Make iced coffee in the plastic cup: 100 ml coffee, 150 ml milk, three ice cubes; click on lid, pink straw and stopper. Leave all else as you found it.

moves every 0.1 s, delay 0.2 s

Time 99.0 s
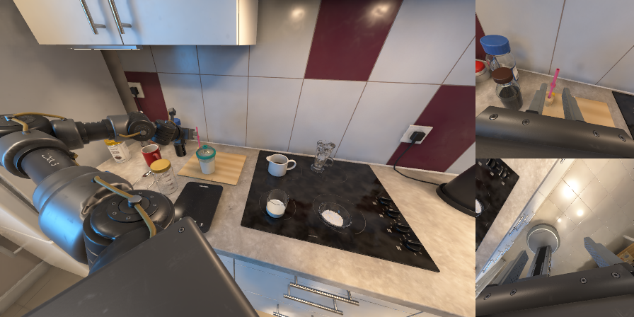C536 R612546229500600500564500423110e595479168 L443591428523545586597500475030e378545329 E550536

hold
hold
L501503506500500500496
L503507513
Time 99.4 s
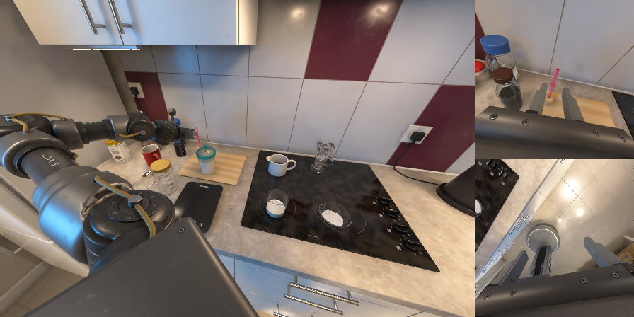C536 R612546229500600500564500423110e595479168 L443591428523545586597500475030e378545328 E550536

L506512522
L507516528
L507515528
L505512523
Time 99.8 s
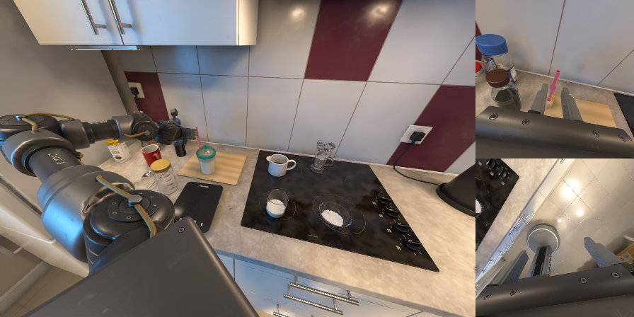C536 R612546229500600500564500423110e595479168 L445595435523545586597500474026e382547335 E550536

L504507515
L502504509500500500500
L501502504
hold
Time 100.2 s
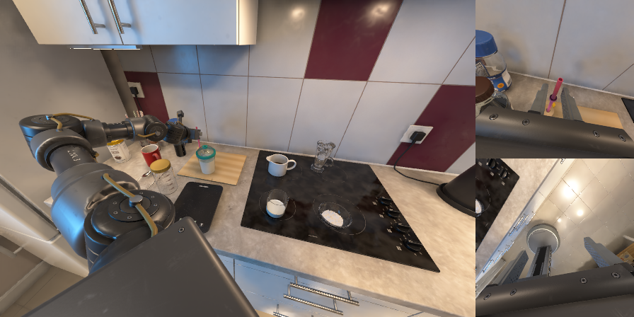C536 R612546229500600500564500423110e595479167 L446599442523545586597500474026e386549340 E550536

L500500500
hold
hold
hold
